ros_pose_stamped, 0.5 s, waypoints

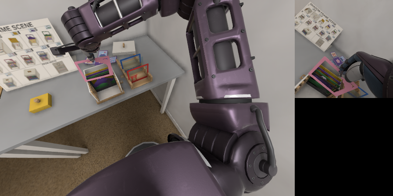R 536 32 235, 19 9 -98, 98 5 19, 0, tips 13 36 103, 20 44 105, 5 44 105, -8 35 47, -18 35 43. Base. Camera 113 -30 500, 48 -22 -85, -42 -91 0
pose: {position: {x: 0.5358, y: 0.0320, z: 0.2353}, orientation: {x: 0.683, y: 0.722, z: 0.099, w: 0.038}}
gripper: {position: 0.0000}
thumb: {thumb_x: 0.0130, thumb_y: 0.0357, thumb_z: 0.1032}
index: {index_x: 0.0198, index_y: 0.0435, index_z: 0.1054}
middle: {middle_x: 0.0053, middle_y: 0.0436, middle_z: 0.1047}
ring: {ring_x: -0.0083, ring_y: 0.0353, ring_z: 0.0469}
little: {little_x: -0.0181, little_y: 0.0348, little_z: 0.0426}
base: {forward: 0.0000, left: 0.0000, turn_left: 0.000}

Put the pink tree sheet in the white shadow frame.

pose: {position: {x: 0.5386, y: 0.0330, z: 0.2193}, orientation: {x: 0.680, y: 0.725, z: 0.100, w: 0.056}}
thumb: {thumb_x: 0.0190, thumb_y: 0.0719, thumb_z: 0.0782}
index: {index_x: 0.0139, index_y: 0.0215, index_z: 0.0924}
middle: {middle_x: 0.0031, middle_y: 0.0239, middle_z: 0.0912}
ring: {ring_x: -0.0083, ring_y: 0.0355, ring_z: 0.0466}
little: {little_x: -0.0178, little_y: 0.0348, little_z: 0.0426}
base: {forward: 0.0000, left: 0.0001, turn_left: 0.000}
